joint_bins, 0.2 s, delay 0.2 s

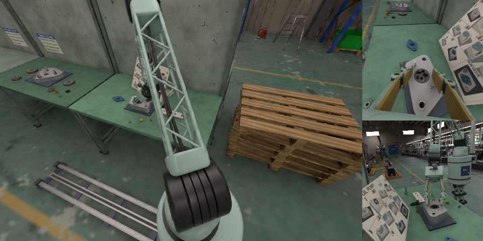R joints 50 57 111 148 35 9, 715 -645 92, 66 -30 -69, -42 -91 0, 70. Torso joints 228. Base. Camera 11 135 859, 27 -64 -72, -92 -38 0

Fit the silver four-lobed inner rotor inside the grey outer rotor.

132 120 132 118 126 133 93 128 128 128 128
